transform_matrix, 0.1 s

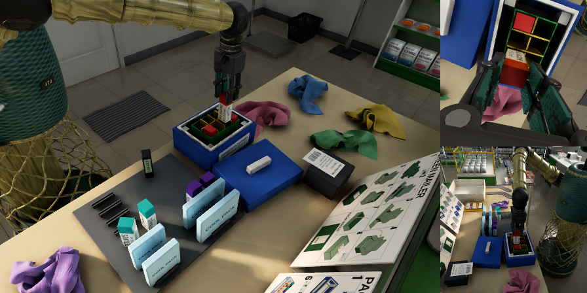R 799 98 231, 0 0 -100, -89 45 0, 35. Base. Camera 968 -676 756, -16 70 -69, 96 28 6
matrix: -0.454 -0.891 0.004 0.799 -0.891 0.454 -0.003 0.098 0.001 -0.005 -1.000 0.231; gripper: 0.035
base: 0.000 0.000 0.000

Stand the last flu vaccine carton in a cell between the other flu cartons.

matrix: -0.454 -0.891 0.004 0.799 -0.891 0.454 -0.002 0.098 0.000 -0.004 -1.000 0.217; gripper: 0.029
